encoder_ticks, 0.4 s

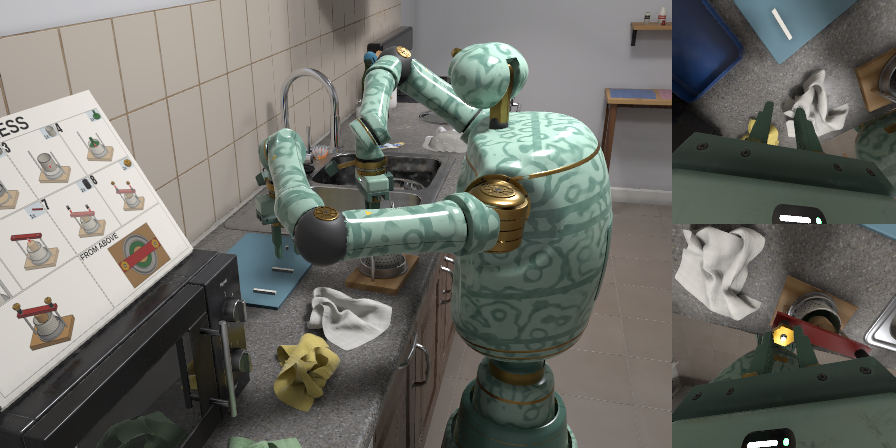R joints 133 8 -106 113 145 -81 91, 330 22 162, -2 1 -100, 44 -90 -2, 28. L joints 102 40 -80 103 140 -126 56, 476 176 160, 1 0 -100, -80 -60 -1, 30. Torso joints 318. Base. Camera 59 1314 726, 24 -89 -39, -97 -25 -4
3565,2137,844,3331,3693,1129,3079,28,3210,2498,1136,3225,3644,610,2686,30,318,0,0,2048

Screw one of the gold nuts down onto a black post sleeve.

3667,2104,759,3334,3751,1244,3395,25,3210,2498,1136,3225,3644,611,2687,30,318,0,0,2048
